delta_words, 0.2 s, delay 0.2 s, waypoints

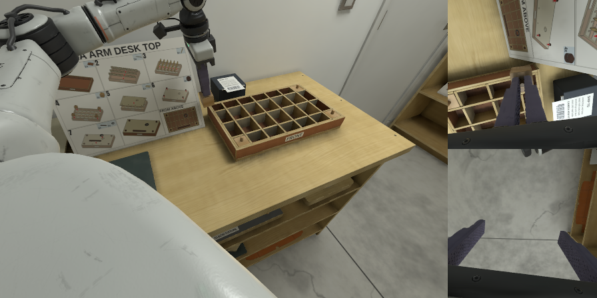R 451 306 -125, 0 100 0, -28 0 96, 128. L -59 323 575, 6 98 17, -35 -14 93, 8. Base. Head 41 46. Camera 467, 0 72 69, 100 0 0

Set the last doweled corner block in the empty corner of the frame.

R left 1 up 1 tipaway 0 L right 35 down 19 away 30 tipaway 2 ccw 2 tipright 2 close 8 B500500500
